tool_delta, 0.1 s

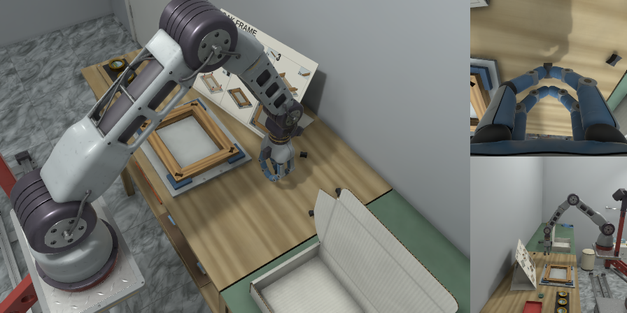R 122 992 776, 0 100 -1, 66 -1 -75, 4, tips 19 -10 146, 18 9 146, -18 5 145, -18 -6 145. Base. Camera 1884, 1 76 64, 100 -1 0

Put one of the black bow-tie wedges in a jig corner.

R481440500500500470497t500510496i500485493m500486493r500514493 B500500500
